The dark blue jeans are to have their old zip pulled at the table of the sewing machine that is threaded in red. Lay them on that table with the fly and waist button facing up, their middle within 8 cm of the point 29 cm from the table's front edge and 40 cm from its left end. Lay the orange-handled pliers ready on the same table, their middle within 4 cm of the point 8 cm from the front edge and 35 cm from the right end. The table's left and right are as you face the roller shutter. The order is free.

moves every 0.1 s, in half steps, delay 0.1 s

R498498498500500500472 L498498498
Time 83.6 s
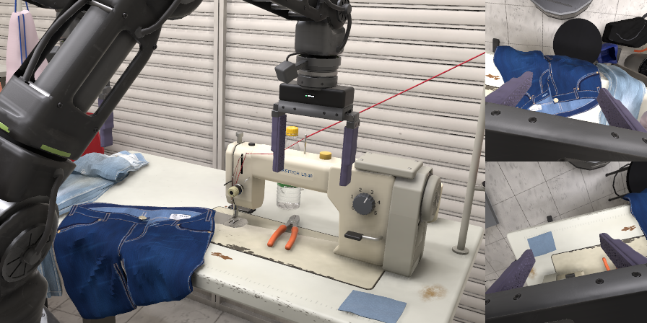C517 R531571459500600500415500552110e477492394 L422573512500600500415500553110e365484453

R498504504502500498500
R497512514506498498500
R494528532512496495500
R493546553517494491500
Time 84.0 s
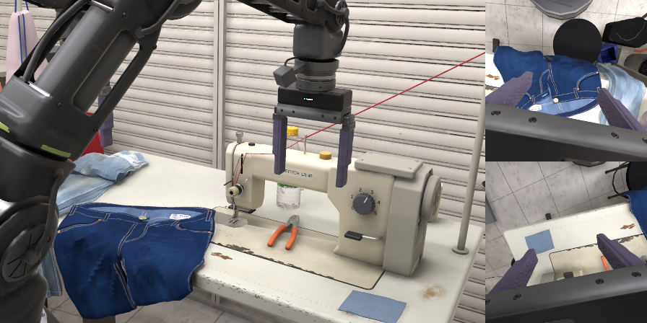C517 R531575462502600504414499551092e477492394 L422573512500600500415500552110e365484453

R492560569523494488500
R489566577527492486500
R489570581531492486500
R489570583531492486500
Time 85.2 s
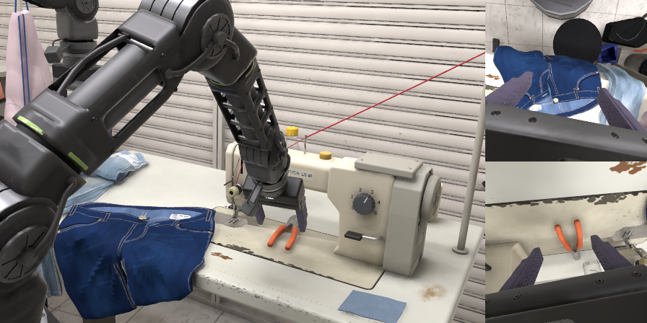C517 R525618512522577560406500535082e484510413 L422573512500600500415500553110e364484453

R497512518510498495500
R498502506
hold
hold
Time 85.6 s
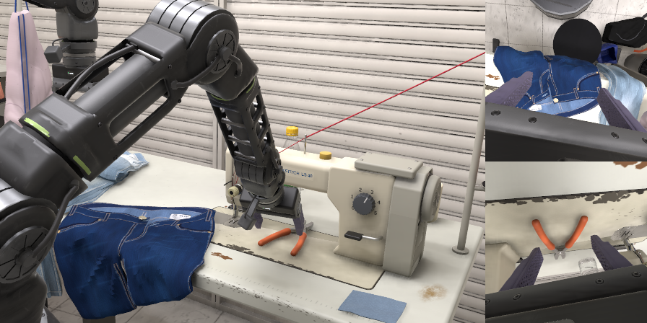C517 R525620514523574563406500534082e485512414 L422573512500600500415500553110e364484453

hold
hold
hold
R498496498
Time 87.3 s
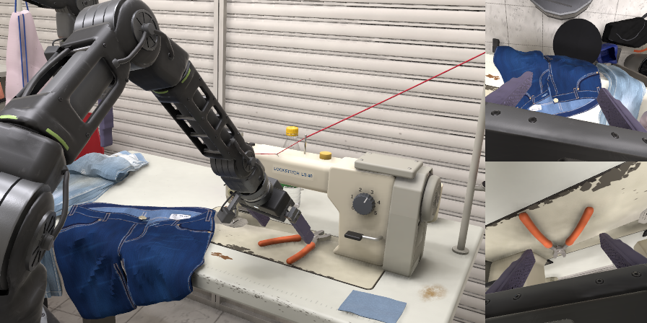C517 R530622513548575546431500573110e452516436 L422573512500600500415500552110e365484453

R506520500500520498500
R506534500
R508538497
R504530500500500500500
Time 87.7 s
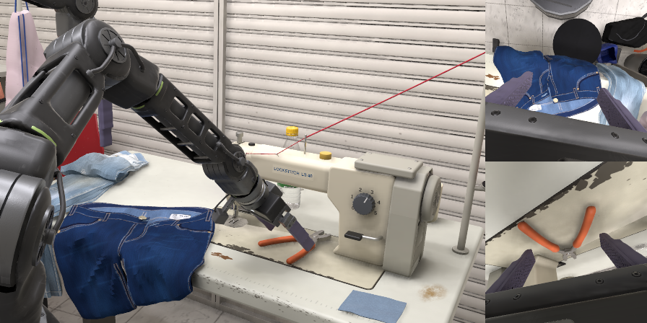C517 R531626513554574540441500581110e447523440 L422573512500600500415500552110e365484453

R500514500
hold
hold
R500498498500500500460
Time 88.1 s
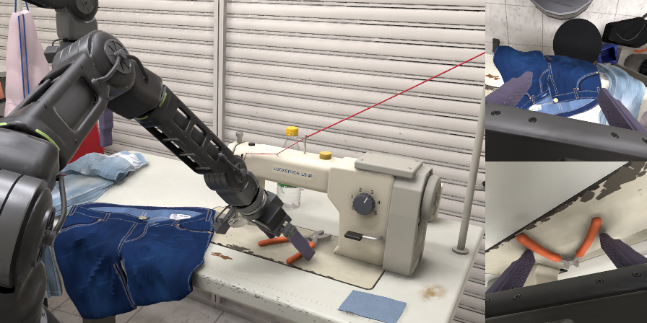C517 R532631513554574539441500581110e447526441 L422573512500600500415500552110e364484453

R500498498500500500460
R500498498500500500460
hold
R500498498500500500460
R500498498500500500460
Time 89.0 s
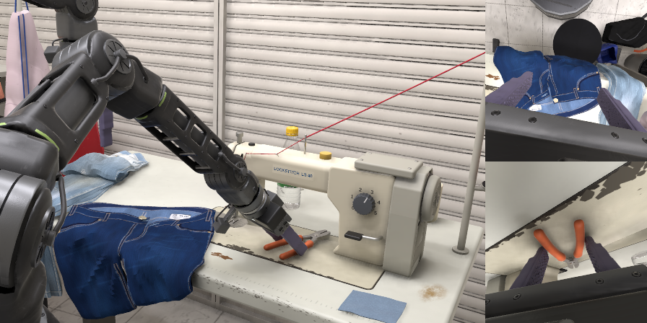C517 R532630513554574539441500581058e447526441 L422573512500600500415500552110e365484453

R500500498500500500460
R500500498500500500490
R500500498500500500490
R500500498500500500490
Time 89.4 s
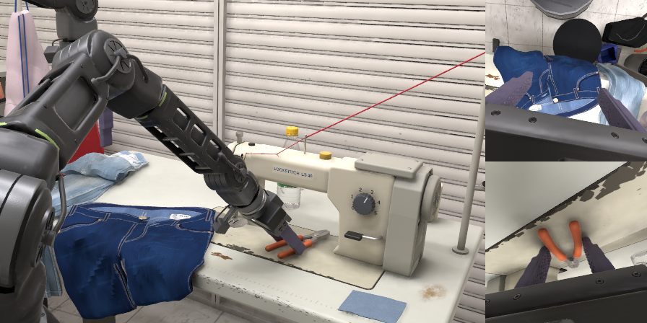C517 R532630513554574540441500581054e447526441 L422573512500600500415500552110e365484453

hold
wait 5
R498488494
R493474486500498500500
R484462473500490500500
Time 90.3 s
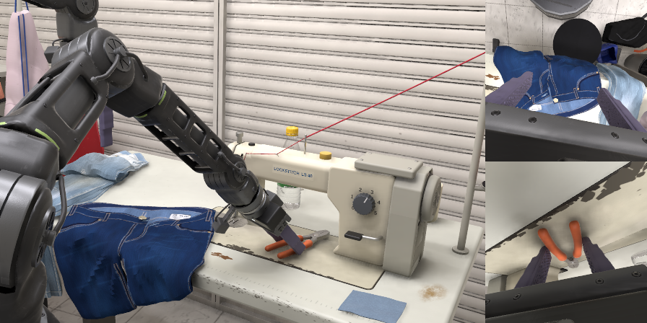C517 R531629513554574540441500581054e447525441 L422573512500600500415500553110e365484453

R475462457500482500500
R474472462500482500500
R480484471500486500500
R489492485
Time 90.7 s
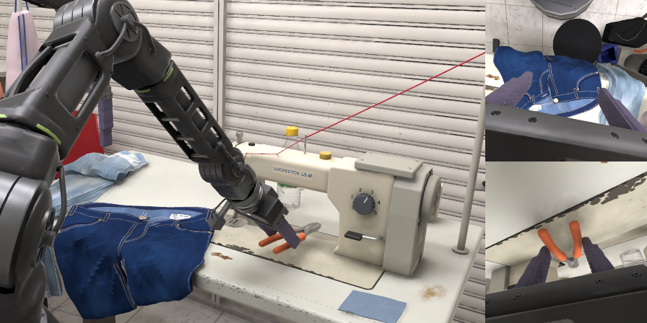C517 R526623505548574546431500572054e453510431 L422573512500600500415500552110e365484453

hold
hold
hold
R493498488502494500500
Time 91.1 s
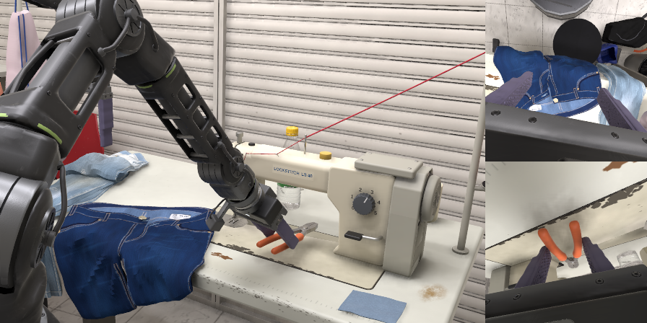C517 R526622504548575546431500572054e453509431 L422573512500600500415500552110e365484453

R484498473502488500500
R471500450500480500500
R458502433500474500500
R454506433500470500500
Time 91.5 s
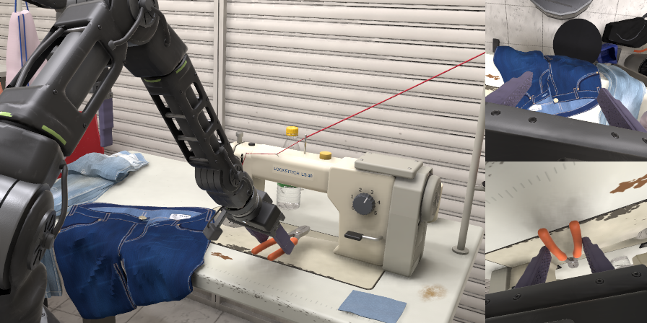C517 R520623494541574553421500561054e462502421 L422573512500600500415500553110e365484453

R458510441500470500500
R469516456500482500500
R480524471
R489528481
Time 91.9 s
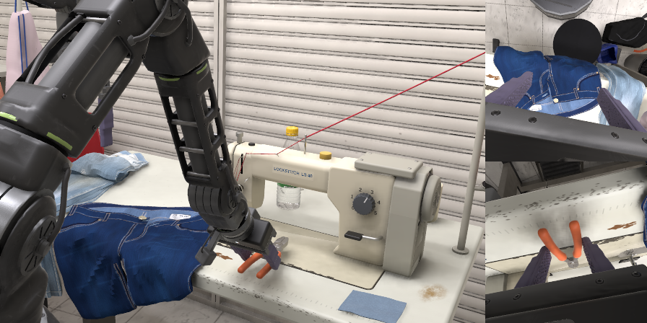C517 R513626485534574558413500550054e469499414 L422573512500600500415500552110e365484453

R493524488500500500522
R496514494
hold
hold
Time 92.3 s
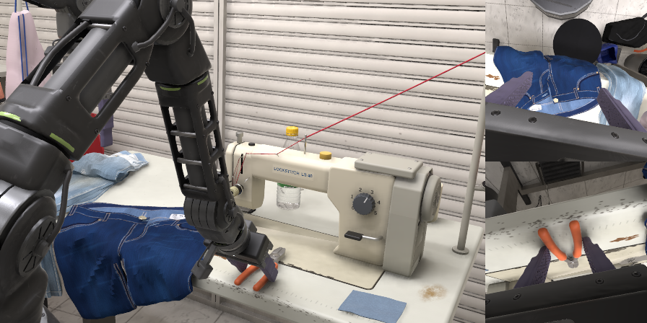C517 R512631483534574558413500550065e470502417 L422573512500600500415500553110e365484453

hold
hold
hold
hold
R498488496 L502508500504500498500
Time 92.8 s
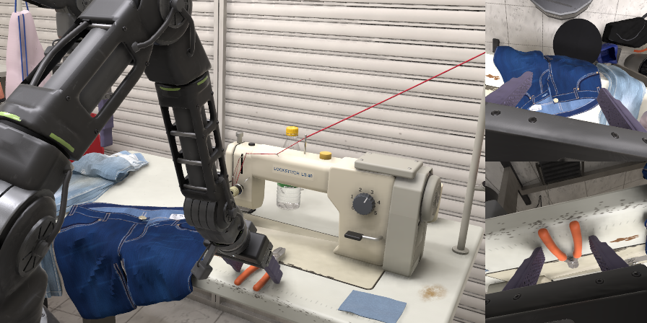C517 R512631483534574558413500550076e470502417 L422573512500600500415500553110e365484453

R495474492 L508522501508498495500
R493454484 L516540505515498491500
R490438477 L523558509523498488500
R496430462 L527570510527496484500
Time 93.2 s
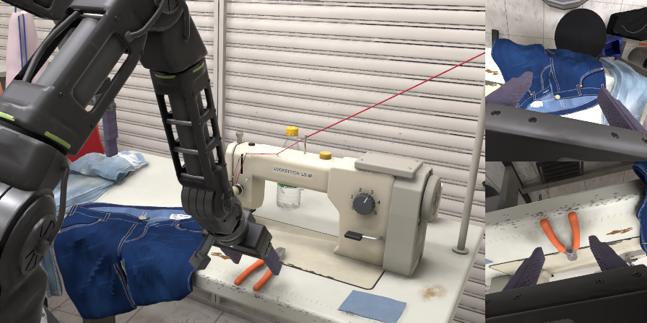C517 R511623481534574558413500550076e469498413 L425580513504600508414499552110e364484453

R499426450 L533576512529496482500
R504428440 L533578512531496482500
R508430431 L533578512531496482500
R508436433 L535578512531496482500
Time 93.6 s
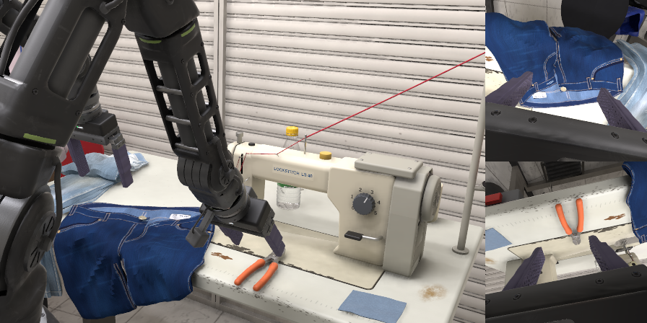C517 R512606467534574558413500550076e466484388 L433599517516593532412499548110e371484450

R506444441 L533578510529496482500
R505462460 L531572508527498482500
R500478476 L527560508525498484500
R501488488 L519542509521498489500
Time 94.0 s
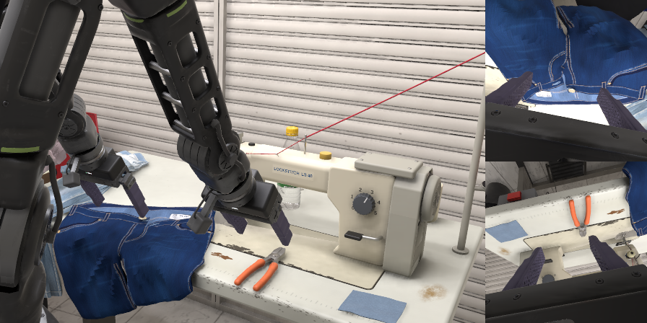C517 R513597458533574558413500550076e464481372 L440615519526583549411500546110e397492439

R500494496500500500500 L510522507516498493500
R498498498 L502510502
L498502500
L498498500
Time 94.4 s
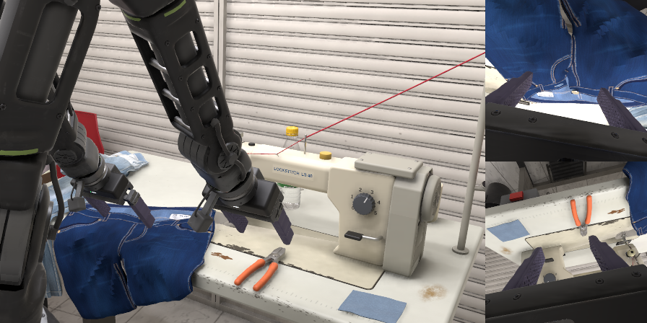C517 R513597458533574558413500550076e464481370 L441619520527579555411500545110e406498432

R498498500
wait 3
L496498498
hold
hold
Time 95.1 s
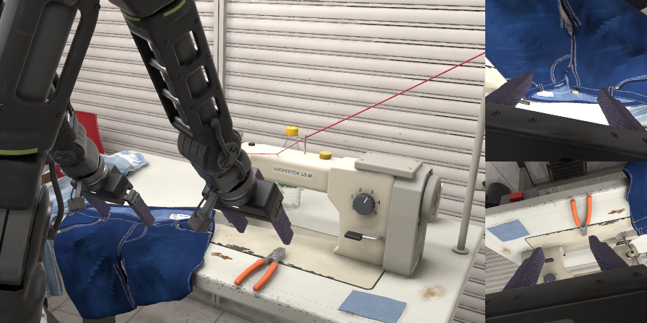C517 R513597458533574558413500550076e464481371 L441618519527579555411500545110e406498432

L498498500
hold
L498504500
L500516502
L500530504
L502544506
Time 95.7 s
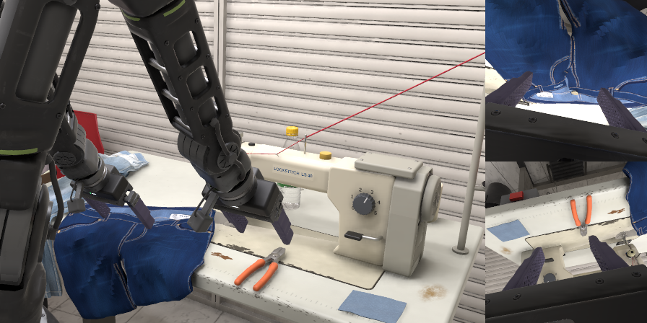C517 R513597458533574558413500550076e464481371 L441620520527579555411500545110e407500432

L502546506
L500536504
L500520506
L503508514500502498500
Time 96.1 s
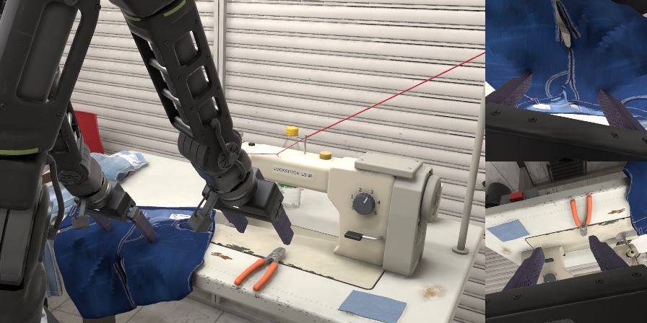C517 R513597458533574558413500550076e464481371 L442629521527579555411500545110e414508434

L508506530502504498500
L515506549502506498500
L520506565504508498500
L521506573504510498500
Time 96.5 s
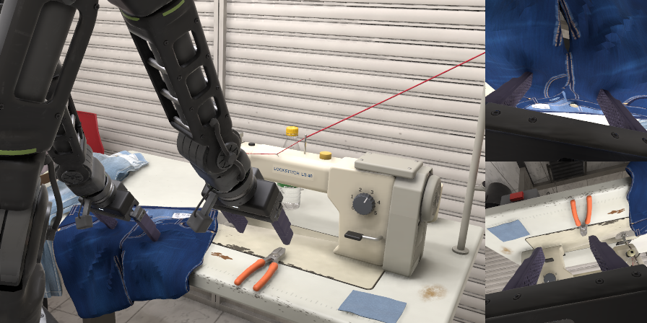C517 R513597458533574558413500550076e464481371 L445630528530578555412500548110e413510443

L521504577504510498500
L521504577504508498500
L521504575504508498500
L521504575506510498500
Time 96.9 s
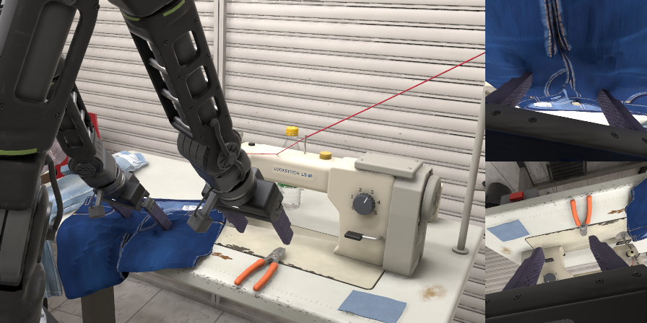C517 R513597458533574558413500550076e464481371 L449629542534576555415500553110e410512454

L521504575506510498500
L521504575506510498500e472534564
L519504575506508496500e470538562
L519504575506506496500e464542562
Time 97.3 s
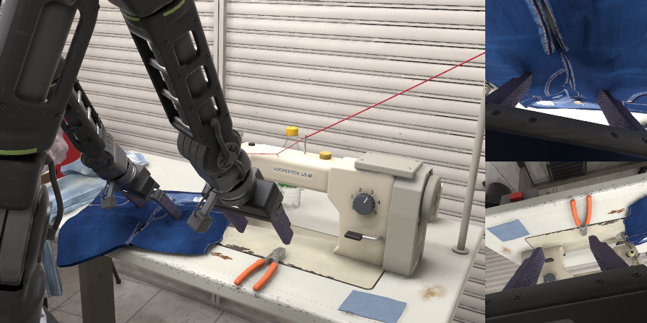C517 R513597458533574558413500550076e464481371 L454629557540573555419500559110e403517468

L519506575506506498500e458548565
L519506573506508498500e446556570
L519506571506506496500
L517506571506504496500
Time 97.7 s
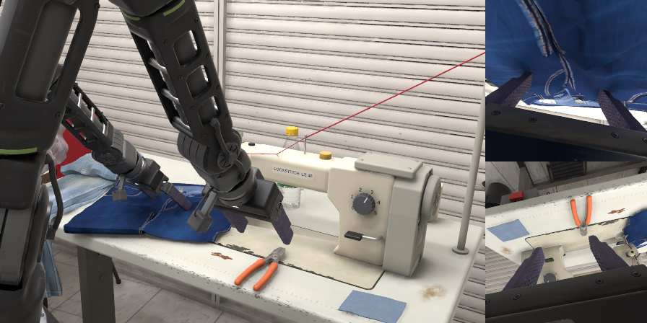C517 R513597458533574558413500550076e464481371 L460629574546570555423500563110e389530486

L510504561506504498500
L501504546
L500504526
R500498498 L497504512502500500500
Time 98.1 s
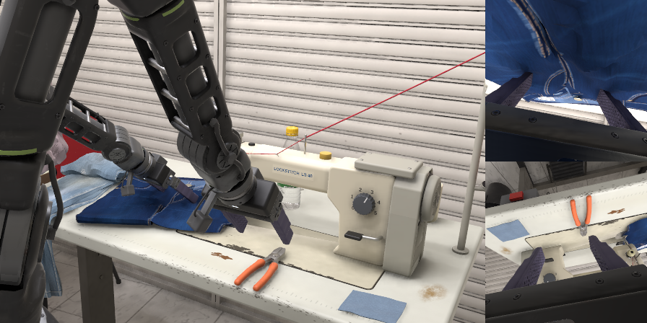C517 R513597458533574558413500550076e464481371 L463629585548567556424500565110e379543494

hold
hold
hold
L494494498
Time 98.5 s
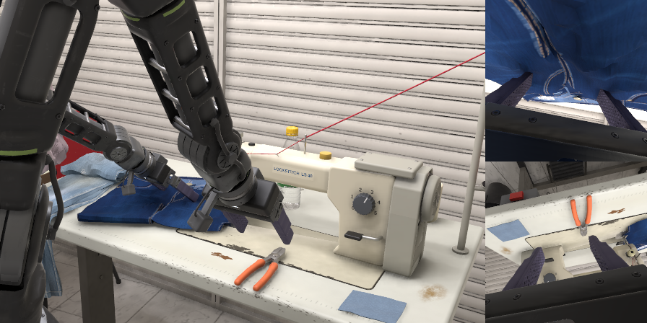C517 R513597458533574558413500550076e464481370 L463629586549567556424501565110e379543494

L492478495
L489454489
L487432479
L474432462498500502500
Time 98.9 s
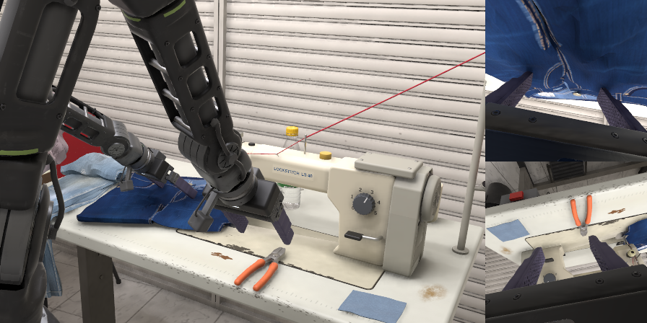C517 R513597458533574558413500550076e464481370 L462625585548567557424500565110e378537493

L460440444496498504500
L448450433494498504500
L441458424494496504500
L435462420492496506500
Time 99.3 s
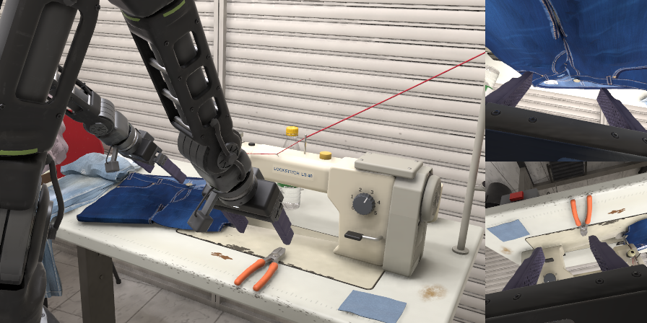C517 R513597458533574558413500550076e464481370 L454611575547569556423500564110e376516485

L437460420492496506500
L433466420492496506500
L439466418494496506500
R498498498 L443468423494496506500
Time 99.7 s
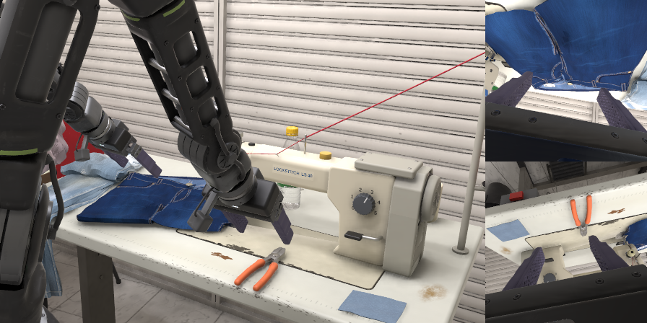C517 R513597458533574558413500550076e464481370 L438601556542573554421500561110e373494466

L450472433494498504500
L461482452494498504500
L476490469
L489496485
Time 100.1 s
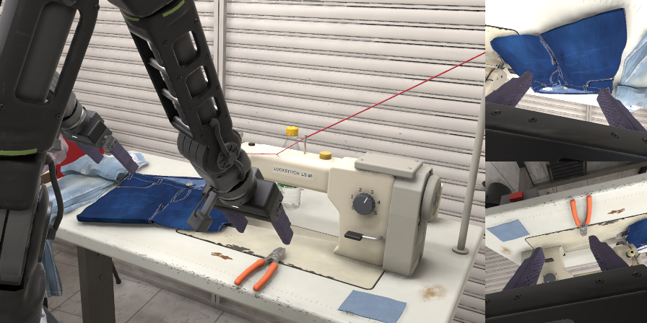C517 R513597458533574558413500550076e464481371 L429596544539576552420500560110e363487460

hold
hold
hold
hold
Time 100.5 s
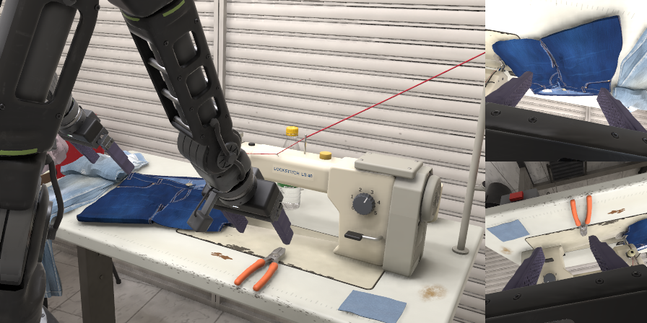C517 R513597458533574558413500550076e464481371 L428596543538577552420500560110e362487459

hold
hold
hold
hold
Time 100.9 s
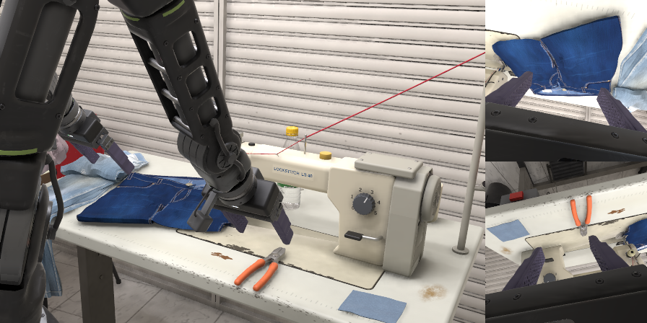C517 R513597458533574558413500550076e464481371 L428596543538577551420500560110e362487460

hold
hold
hold
hold
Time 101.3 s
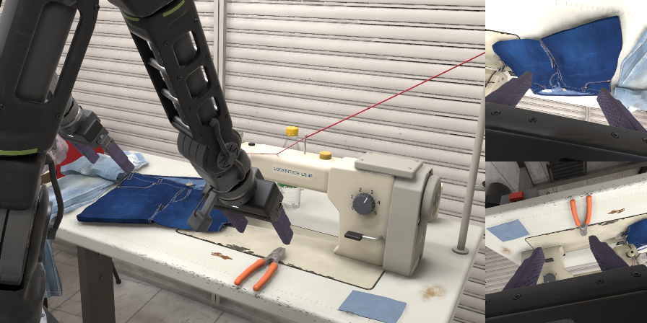C517 R513597458533574558413500550076e464481370 L429596543538577551420500560110e362487460

done
